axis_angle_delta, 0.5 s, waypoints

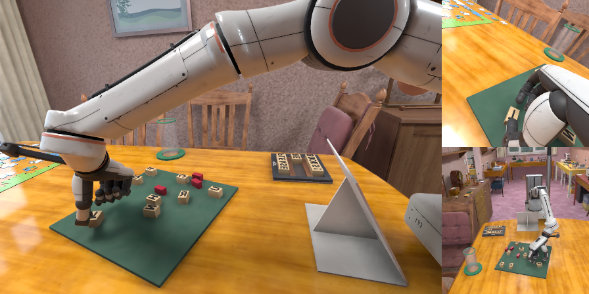R 908 -9 39, 26 9 -96, 31 -95 0, 22, tips 24 36 155, 24 96 157, 9 62 105, -14 57 94, -31 55 84. Base. Camera 471 361 376, 23 -91 -35, -97 -23 -4

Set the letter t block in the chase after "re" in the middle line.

position: -0.2 0.2 -0.9; rotation: -0.15 -0.05 0.99 0.2; gripper: 2.2; thumb: 0.0 0.0 0.0; index: 0.0 0.0 0.0; middle: 0.0 0.0 0.0; ring: 0.0 0.0 0.0; little: 0.0 0.0 0.0
base: 0.0 0.0 0.0
